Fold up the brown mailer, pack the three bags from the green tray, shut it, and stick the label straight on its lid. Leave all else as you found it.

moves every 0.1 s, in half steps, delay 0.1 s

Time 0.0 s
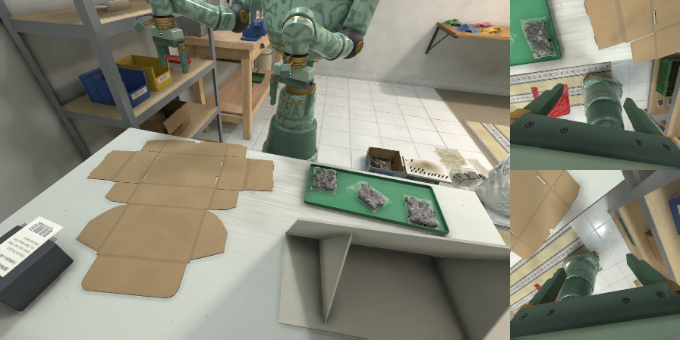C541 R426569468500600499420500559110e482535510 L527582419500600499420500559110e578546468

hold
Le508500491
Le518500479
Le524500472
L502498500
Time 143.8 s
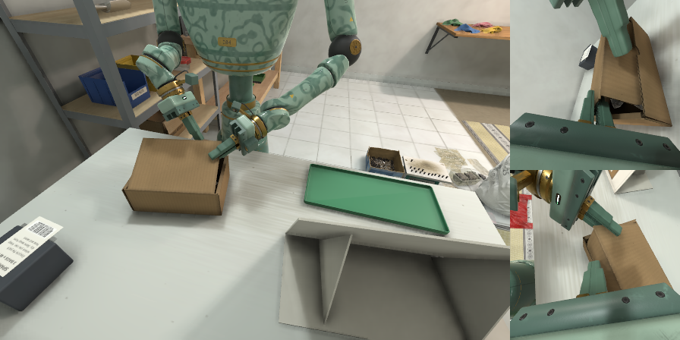C541 R461587387546583467475476406000e424551476 L471592370422528444505592540005e566544439

R471464470511502498500e497488455
R471482462509502498500e496486448
R471502453509502498500e490482447
R469512453507502497500e486480448
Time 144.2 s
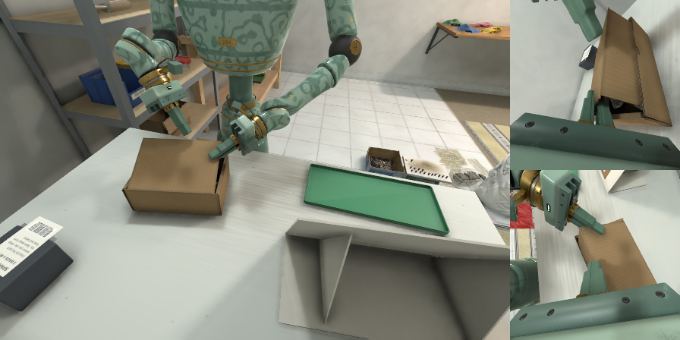C541 R455581380546584472474483405000e423548465 L471592370422528444505592540005e566544439

R480508469
R492502490
R500498500500500500500
hold
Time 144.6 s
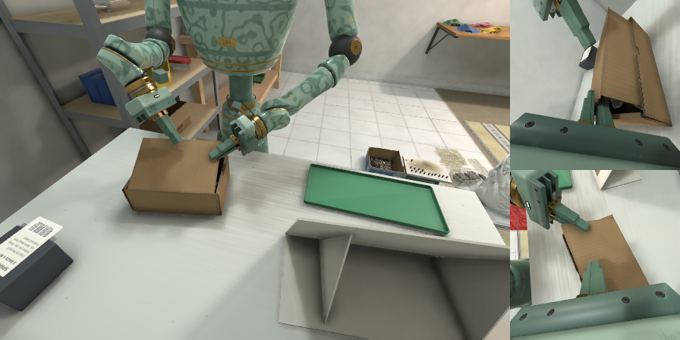C541 R451583375547584474473486405000e421546461 L471592370422528444505592539005e566544439

R500500500
R500500500 L502504502500500498517
R501500496500496500500
R499500494500492500500 L504500503
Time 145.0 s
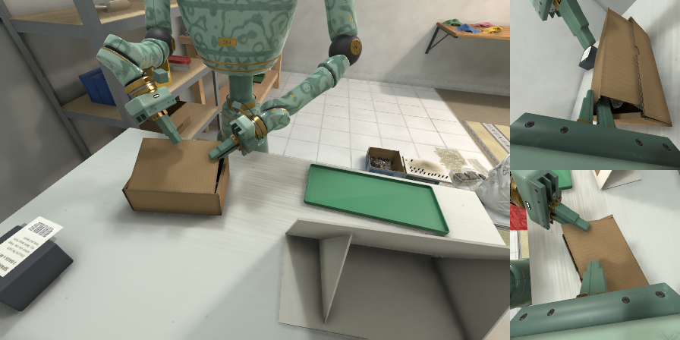C541 R451583375547584475473486405000e421546460 L471592370422529444505592540023e566544439

R499500496500492500500 L521498508
L542494515
R501508504 L554492517
R502516509 L554490517
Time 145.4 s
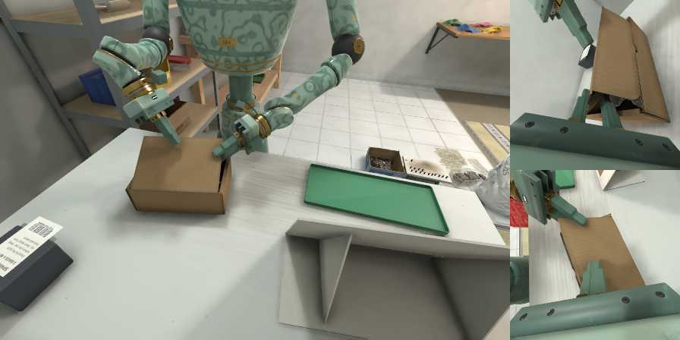C541 R451583374548584477478486404000e421545459 L477591371422529444506592540023e573542441

R501512506 L552490516
R499508504 L544490513504498501500
R498518508 L513496498524490501500
R499530514 L477500481545480499500
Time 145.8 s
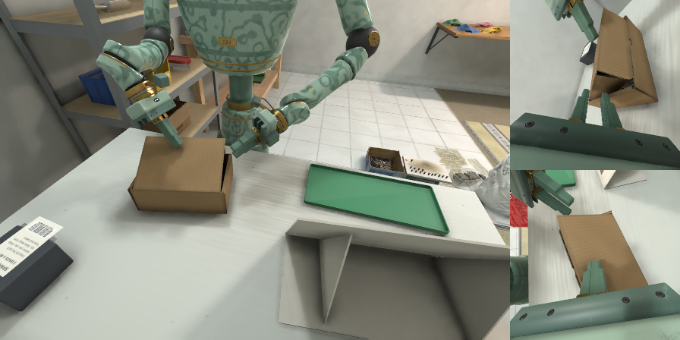C541 R451586375548584477477486404000e421546461 L487590374423531444506590543022e579541446

R499538516 L463504472558472497500e383566576
R499540514 L465508471564468496500
R500540512 L467508471566466495500
R500542508 L463506470568464495500
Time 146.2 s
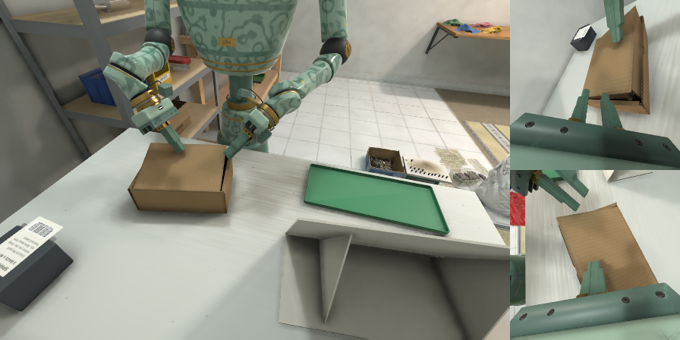C541 R451594378548584477477486404000e421547464 L480590368434555448494565576022e555551455

R501536506 L460506474568466495500
R499528504500500502500 L460504476566468495500e396486440
R499518504 L473500484546476495500
L487498495521490496500
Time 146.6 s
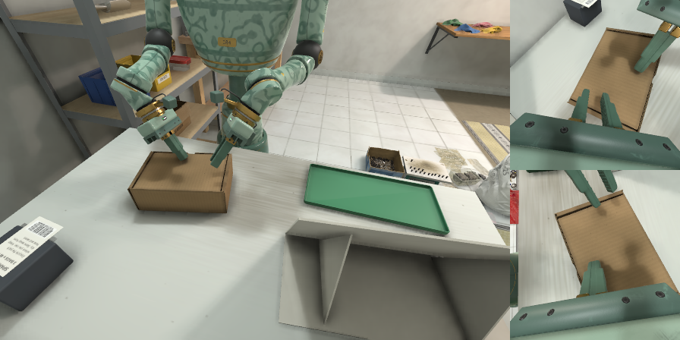C541 R451600378548584476477486404000e421547464 L472592363447577466474524594022e534549445

R502484502
R500452502 L500500500500500500500
R468444475488504508500e494500501
R424468444470510518500
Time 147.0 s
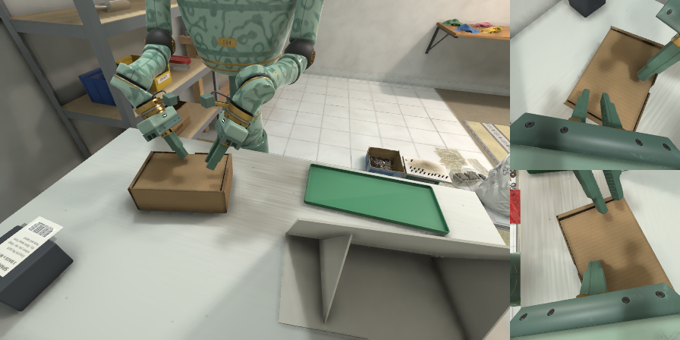C541 R451594378547585475477485404000e420548465 L472592362448580468472519594022e533549444

R395488424460514525500
R385494420456516528500
R385492420456516528500
R387490422456516528500 L502498500
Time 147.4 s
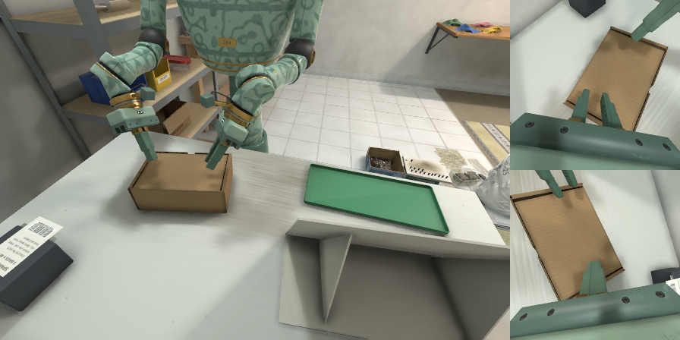C541 R429592363529581448473455415000e412546464 L471592362449580468472519594022e533549444

R387486422454516527500
R385486422453516529500
R385486424455516530500
R389486425456516528500
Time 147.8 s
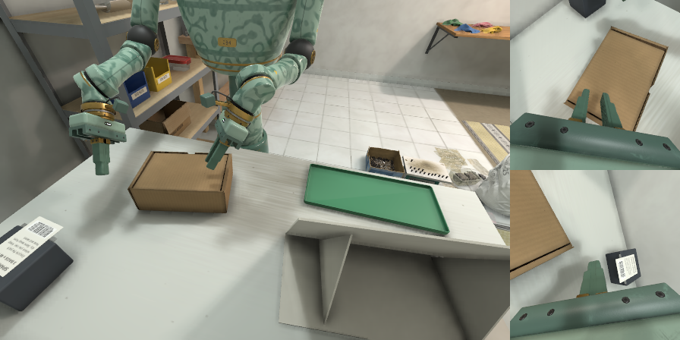C541 R406589346507563423477426437000e405543459 L472592362448580468472520594022e533549444

R421488447467512520500
R464494478
R492498498495502503500
R500498502
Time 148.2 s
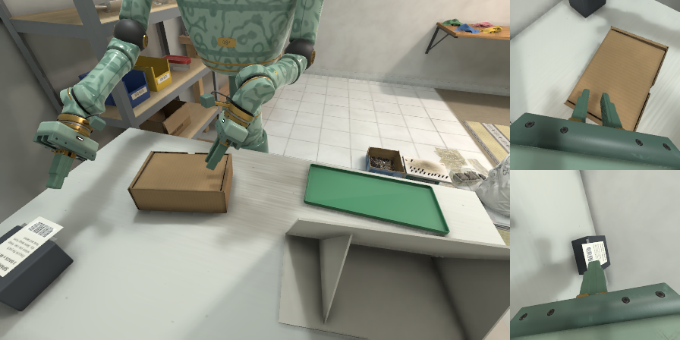C541 R392588337495548413483413453000e403540454 L472592362449580468472519594022e533549444

hold
hold
R500498500e506510501 L500498500e500506500
Re507520505 Le500514500
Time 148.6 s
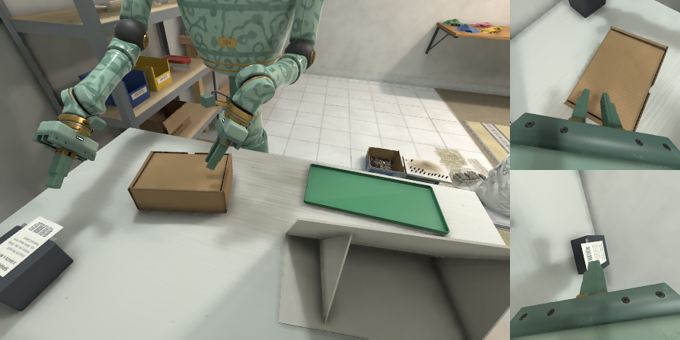C541 R392588337495548412483413453000e404540455 L472592362449580468472519594022e533549444

Re505528507 Le498522500
Re501532506 Le498526500
R500498500e500538508 Le496530499
Re500542508 L500496500e496536499
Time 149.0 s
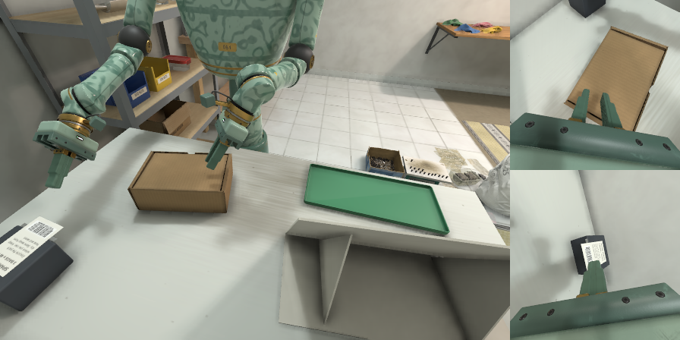C541 R392588337495548412482413453000e404547456 L472592362448580468472519594022e533555444

Re501546506 Le495540497
Re501548504 Le493540495
Re501548504 Le493542495
Re500548502 Le493542493
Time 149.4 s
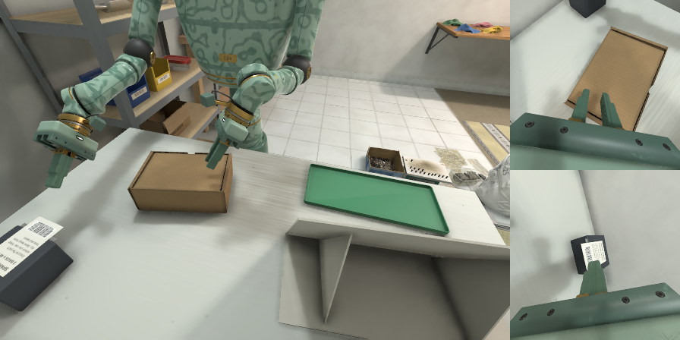C541 R392588337495548412483413453000e404557458 L472591362448580468472520594022e532563443

Re498546500 Le491542492
Re498546498 Le489540492
Re499544496 L498500500e488540489
R500498498e499540496 Le488536489
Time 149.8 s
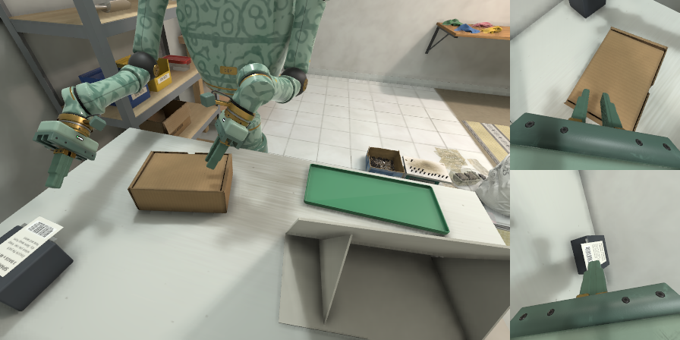C541 R392588337495548413482413453000e404567458 L472591363449580468472520594022e530572441

Re499536496 L500500500e490532490
Re499530496 Le491528492
R500500500e499526496 Le493522493
Re498520498
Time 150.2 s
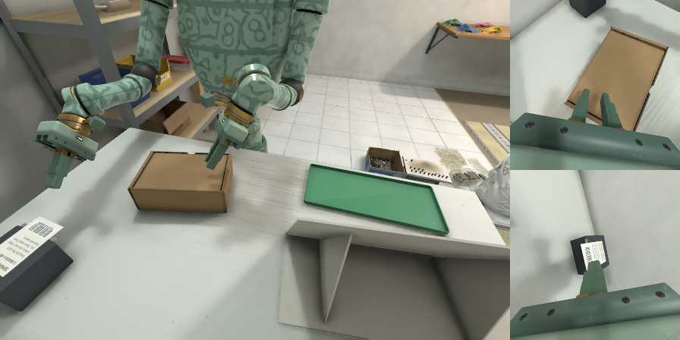C541 R392587337495548412483413453000e404574457 L472592362449580468472520594022e528578439

R500502502 L500502500
hold
L500500502
hold
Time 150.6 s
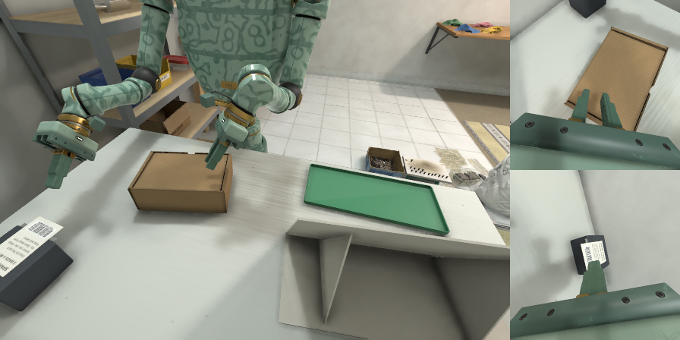C541 R392588337495548412482413454000e404575457 L472592362449580468472520594022e527579439

hold
R500500500500500500530
hold
hold
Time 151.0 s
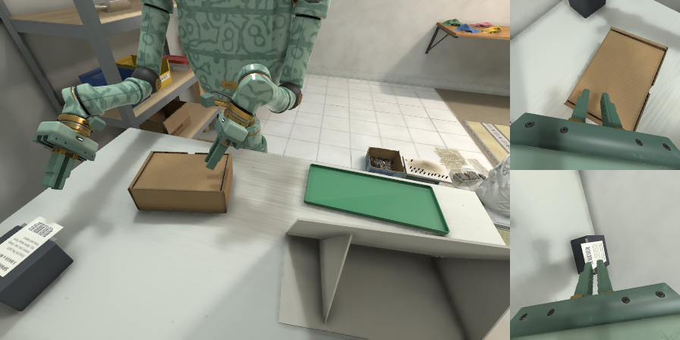C541 R392588337495548412483413453030e404575456 L472592362449580468472520594022e527579439

hold
R500500500
R500520490487500505500
R498546477469500512500
R497558473458502516500
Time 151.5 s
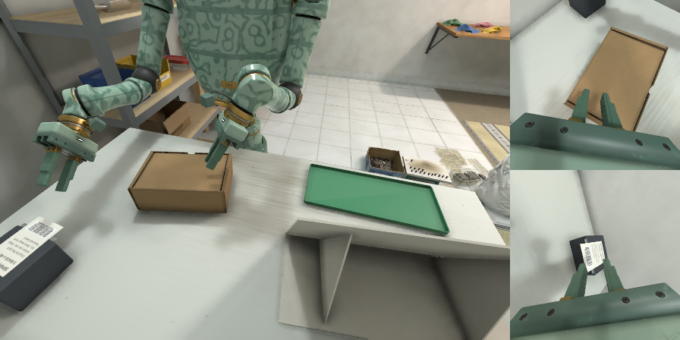C541 R392591335494542410485410459030e404575457 L472592362449580468472520594022e527579439

R497552473456502518500
R497538473469500512500
R495524473485500505500
R492510470
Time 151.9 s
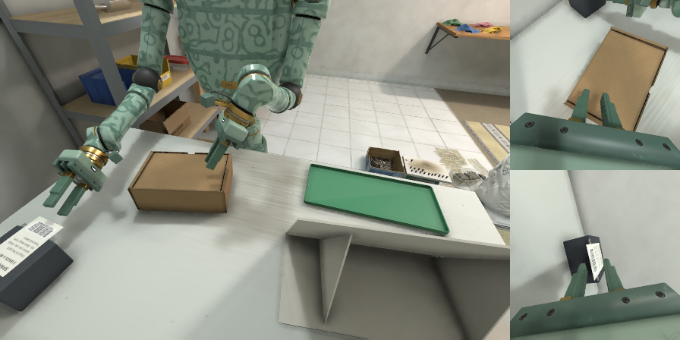C541 R391600329490517402493402483030e405573452 L472592362449580468472520594022e527579439

R494506468498500502500
R496502479
R498500491
hold
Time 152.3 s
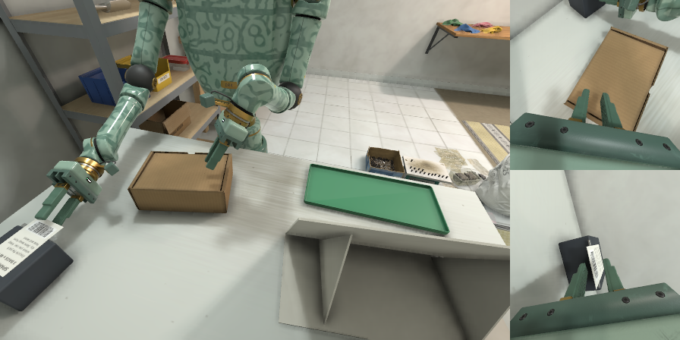C541 R390602324490515402494401485030e404569446 L472592362449580468472519594022e527579439

R500498502
hold
R502500500500500500470
R500498500
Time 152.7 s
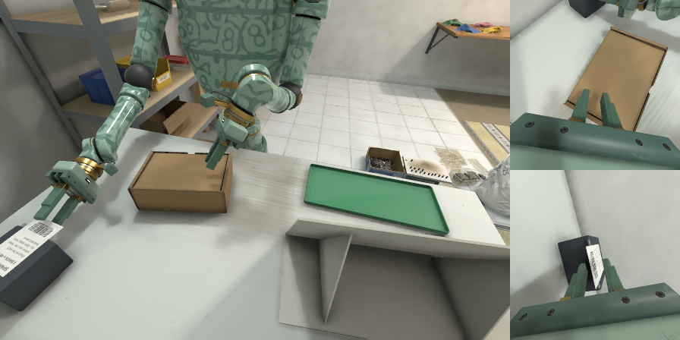C541 R390601324490515402494401485030e404570446 L472592362449580468472519594022e527579439

hold
R500496502
hold
R500498502
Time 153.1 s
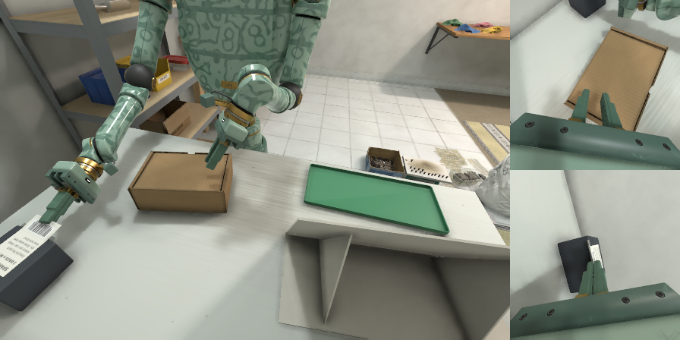C541 R390601324490515402494401485000e404570446 L472592362449580468472519594022e527579439

R500496502
R502482502504500499500
R503466507509500498500
R506452522509500498500
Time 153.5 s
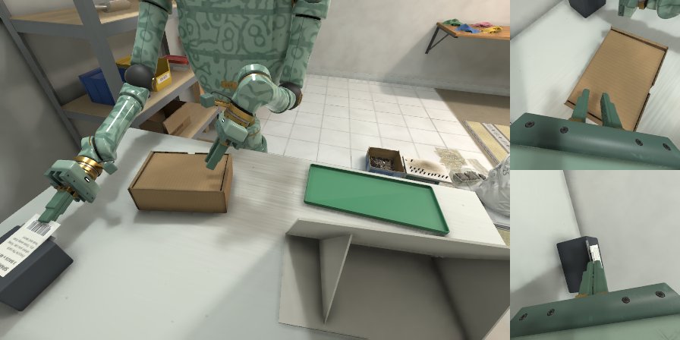C541 R390599324490518402493402483000e404571448 L472592362449580468472519594022e527579439

R507444536509500498500
R509438549507500497500e510530553
R510436553507500497500e513528549
R509454538
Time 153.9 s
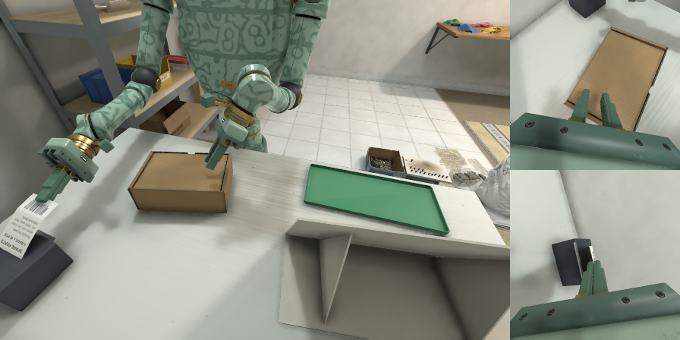C541 R391587332491524403492403477000e406577459 L472592362449580468472519594022e527580439

R503480515
hold
hold
R542498525498494500500 L513502505500498500478
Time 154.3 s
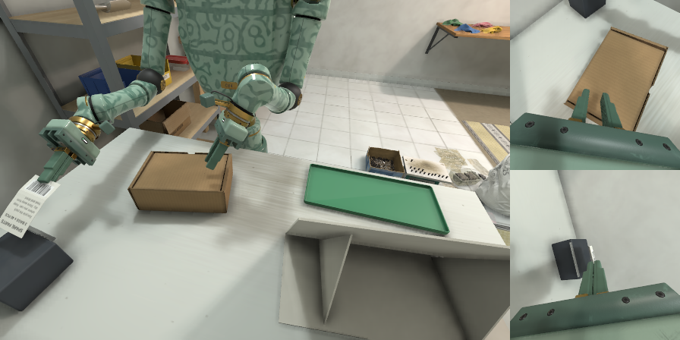C541 R392583336491525404491403476000e406577461 L472592362449580468472519594022e527580439

R582498549498488500500 L525506509500496500500
R600496561498484500500 L523504509
R600496559498484502500 L509500504
R599498557498484502500
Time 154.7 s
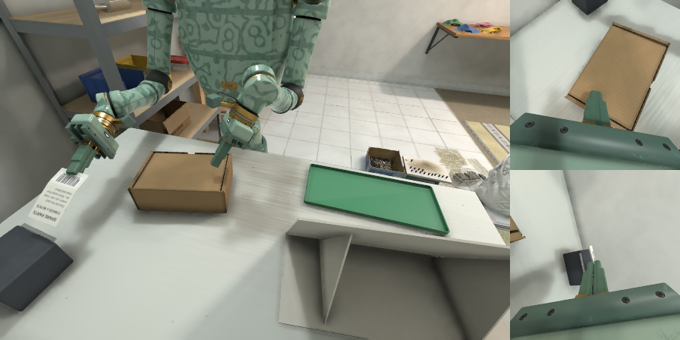C541 R408582345499524403493403476000e412582472 L475592364449580467470520594000e529581441

R598498558498484500500
R600496561496482499500e534510556
R600496561496482499500e536506556
R600498559498484500500e534504554
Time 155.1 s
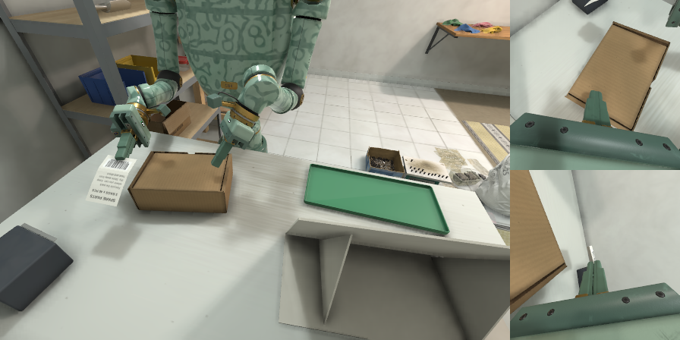C541 R428582358510522403496403477000e419584484 L475593364449580467471519594000e529581441

R600498559498484502500e531500551
R600498559498484502500e531498551
R591496557498484500500e527496546
R556498536498490500500e515498529
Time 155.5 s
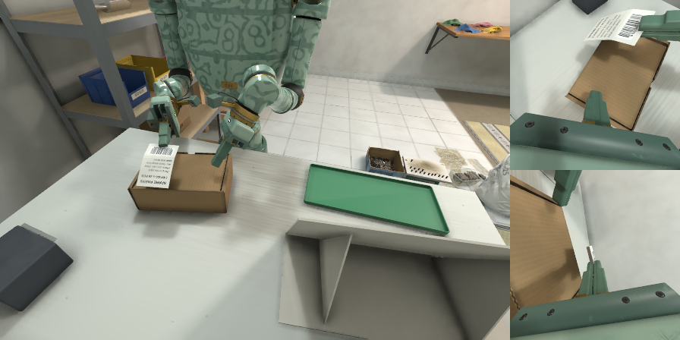C541 R449582370520521404499402478000e426584495 L475592364449580467470519594000e529580441

R522500513e502500509
R502500500e496500499
Re496500499
hold
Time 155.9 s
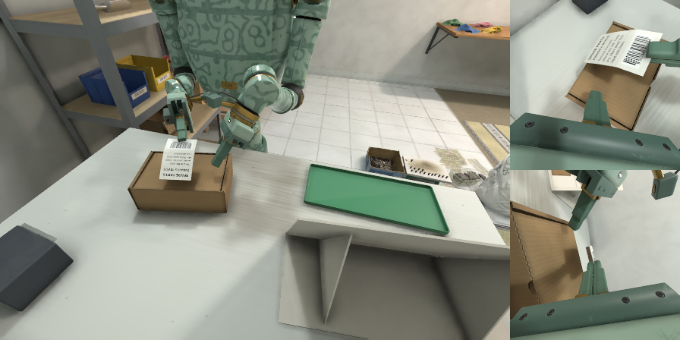C541 R454582373523520405500402479000e427584496 L475593363449580467470519594000e529581441

hold
R500526508
R501550516 L494500499
R502556519 L463504493504502501500
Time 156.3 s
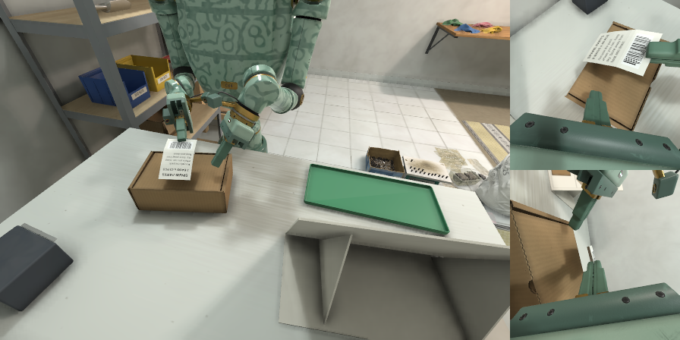C541 R454585374523520405500402479000e426583498 L475593363449580467470519594000e529581441

R501546515 L428508484506504499500
R500542510 L411510476506504499500
R500538510 L411510478508506500500
R500522508 L428514484
